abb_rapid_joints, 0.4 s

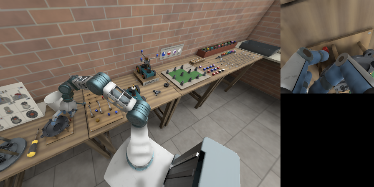R joints 52 -64 51 65 -34 49 -54, 651 117 908, 8 40 -91, -10 92 39, 93, tips 0 -9 157, -23 0 98, 0 103 148, -62 0 158. Torso joints 585. Base. Head -54 46. Camera -13 98 1558, 40 -56 -72, -81 -59 0
MoveAbsJ [52.0,-64.2,50.7,65.4,-34.1,48.6,-53.7], vmax, fine, tool0;
g_MoveTo 93.5;
Set_thumb [0.0,-9.4,157.4];
Set_index [-23.3,0.0,98.3];
Set_middle [0.0,103.0,148.2];
Set_ring [-62.3,0.0,157.5];
Set_torso [585.2];
Set_base [0.0,0.0,0.0];
Set_head [-54.2,46.4];

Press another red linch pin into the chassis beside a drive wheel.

MoveAbsJ [51.4,-64.0,51.2,65.1,-33.7,48.3,-53.6], vmax, fine, tool0;
g_MoveTo 103.9;
Set_thumb [0.0,-10.0,157.8];
Set_index [-23.4,0.0,98.1];
Set_middle [0.0,114.4,143.8];
Set_ring [-62.0,0.0,157.0];
Set_base [-0.1,0.0,0.0];
